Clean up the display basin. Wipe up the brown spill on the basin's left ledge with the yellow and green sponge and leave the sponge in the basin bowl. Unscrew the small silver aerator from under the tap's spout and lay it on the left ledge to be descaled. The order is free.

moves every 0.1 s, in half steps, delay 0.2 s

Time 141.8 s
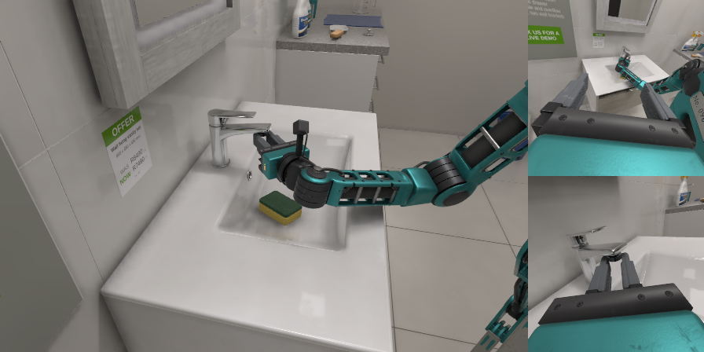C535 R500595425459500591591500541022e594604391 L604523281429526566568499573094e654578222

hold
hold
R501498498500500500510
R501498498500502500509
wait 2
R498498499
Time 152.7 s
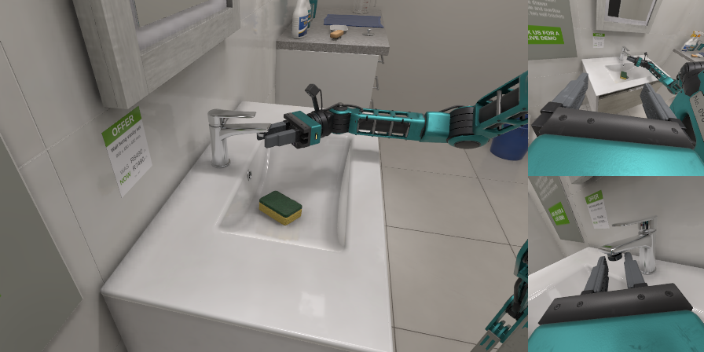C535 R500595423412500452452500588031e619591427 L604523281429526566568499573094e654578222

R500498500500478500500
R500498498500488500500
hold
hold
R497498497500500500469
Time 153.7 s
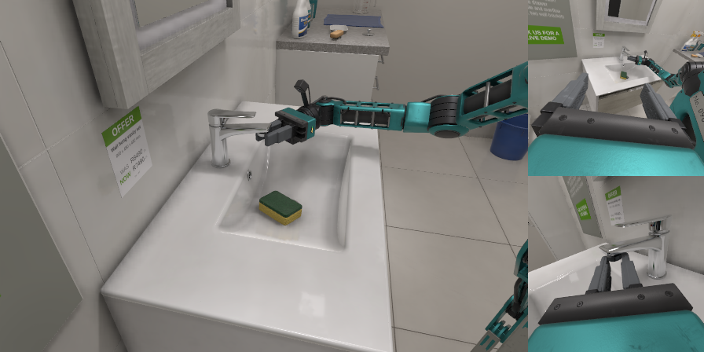C535 R500595423425500434434500575022e608586430 L604523281429526566568499573094e654578222

R500500498502518500500
R500500498500528500500
R500500498500534500500
R500500498500538500500
R500500498500538500500
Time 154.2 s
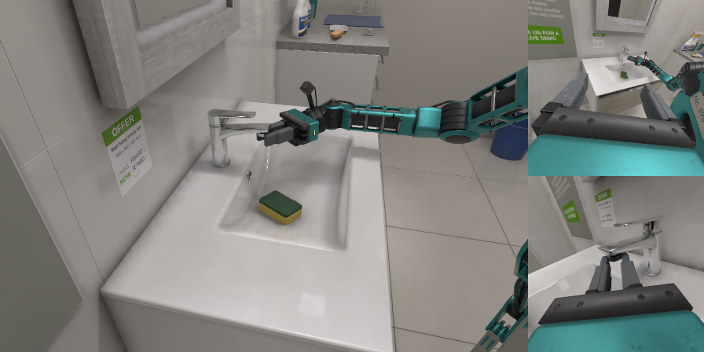C535 R500595423415500448448500585022e614589429 L604523281429526566568499573094e654578222

R500500498500536500500
R500500498502536500500
R500500498502538501500
R500500498500538502500
R500500498500536500500
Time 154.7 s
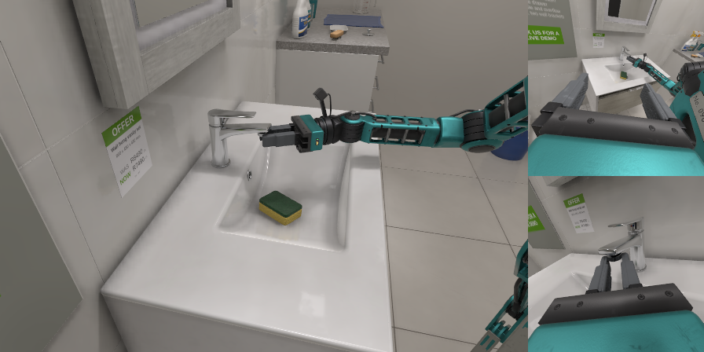C535 R500595424402501482482500598022e626593425 L604523281429526566568499573094e654578222

R500498500500536500500e491480523
R500498500500536500500
R500500500502536500500
R500500500500536500500
R500500500500538500500
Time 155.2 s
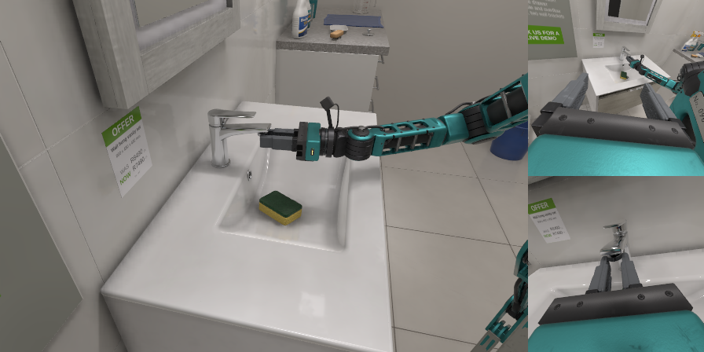C535 R500595424402500518518500598022e626589429 L604523281429526566568499573094e654578222

R502500500500538500500
R502500501500538500500
R500500500500538500500
R500500500500538500500
R500500502500538500500
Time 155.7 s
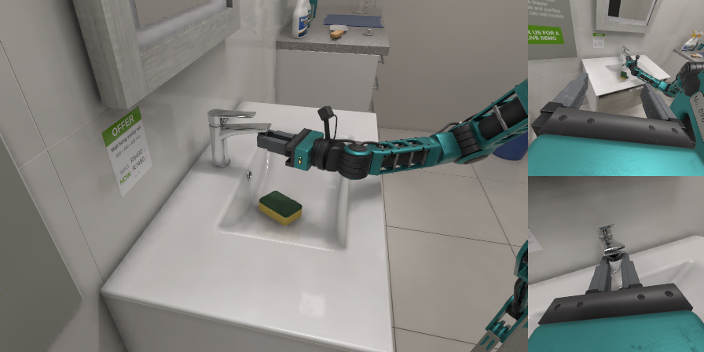C535 R500595424414500552552500586022e618597420 L604523281429526566568499573094e654578222

R502502501502538500500
R502502501500538500500
R500502502500538500500
R500502502500538500500
R502500500500536500500
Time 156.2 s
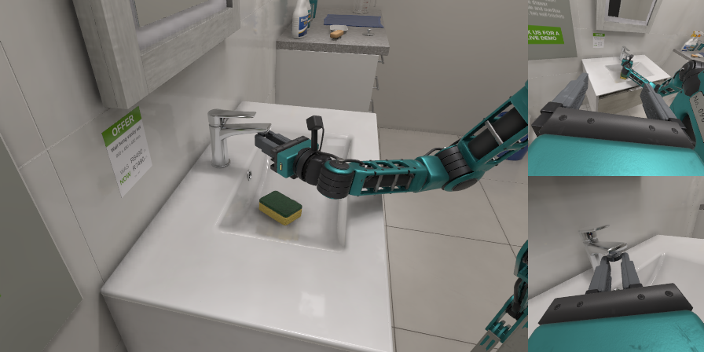C535 R500595424439500579579500561022e605604404 L604523281429526566568499573094e654578222

R502500500500530500500
R502500500500522500500
R502500500500512500500
hold
hold
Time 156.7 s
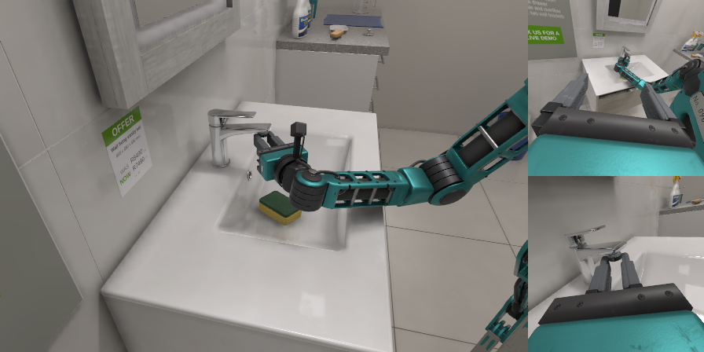C535 R500596425463500593593500537022e592603391 L604523281429526566568499573094e654578222

R507510486498500500500
R513518468493500498500
R520516439488496493500
R520510429483492490500
R513508429480488484500
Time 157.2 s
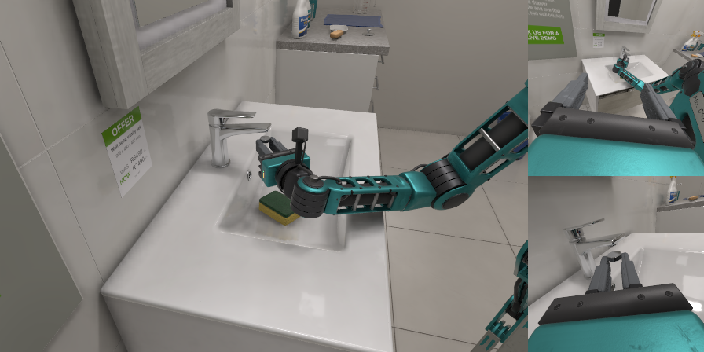C535 R502598420463504593593499537022e592604389 L604523281429526566568499573094e654578222

R504506433481482480500
R499506436483478480500
R499506438483478480500
R499506438483478480500
R499506436483478480500
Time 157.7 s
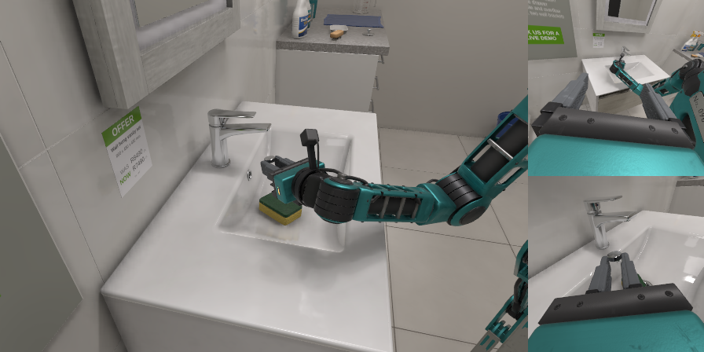C535 R504600401452527584585492551022e596606380 L604523281429526566568499573094e654578222

R501506436483478480500
R503506435483478480500
R503506435483476480500
R503506435483478480500
R503506435483478480500
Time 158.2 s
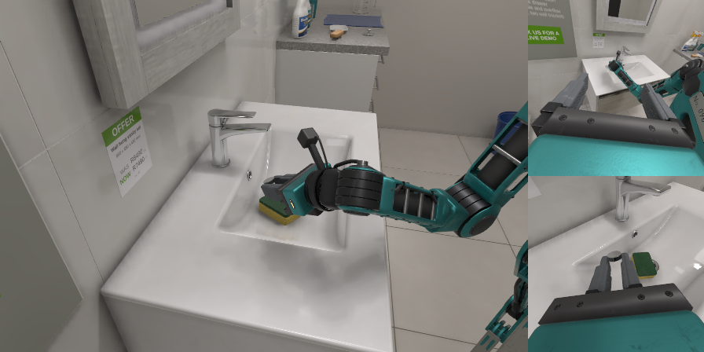C535 R505602383444550566570487570022e597607373 L604523281429526566568499573094e654578222

R503506435483478480500
R503504435481478480500
R504506433483478480500
R506506435483478480500
R506504435483478480500e486486462
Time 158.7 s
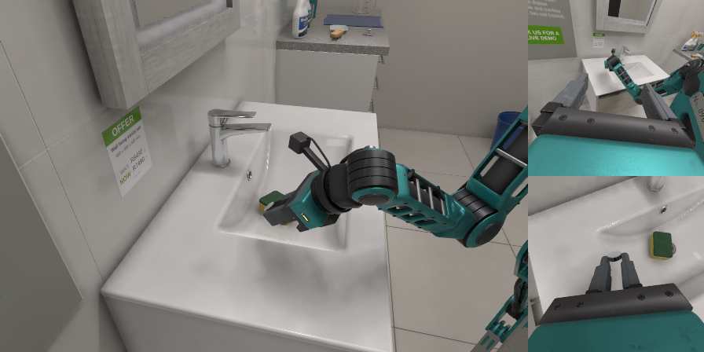C535 R505603365444570543551488585022e594605365 L604523281429526566568499573094e654578222

R504504435482478478500e486484460
R504504435483478480500
R507504438483480482500
R507508445485482483500
R504522460488486486500
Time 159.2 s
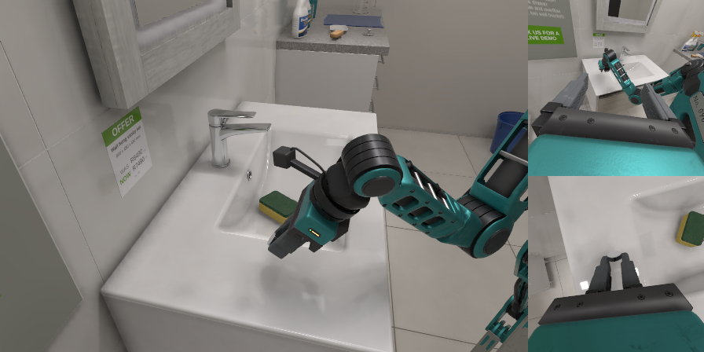C535 R507604347452586520530495595022e590601356 L604523281429526566568499573094e654578222

R503540479494492491500
R500544492
R500538498498500500500
R500528500
R500518502500500500514
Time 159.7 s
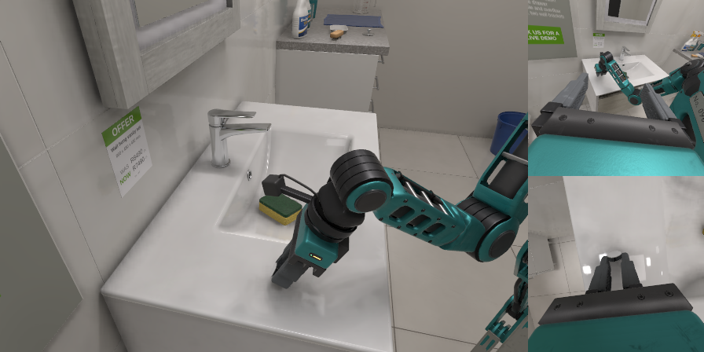C535 R508612339459591509521499598022e590600353 L604523281429526566568499573094e654578222

hold
R500502500
hold
hold
hold
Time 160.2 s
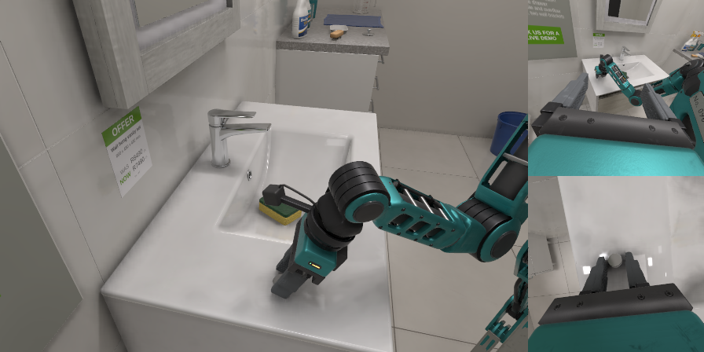C535 R508616339459591509521500598036e592602354 L604523281429526566568499573094e654578222

hold
hold
R500480500500500500504e496494491
R502458500500500502513e490490486
R510440498502500508500
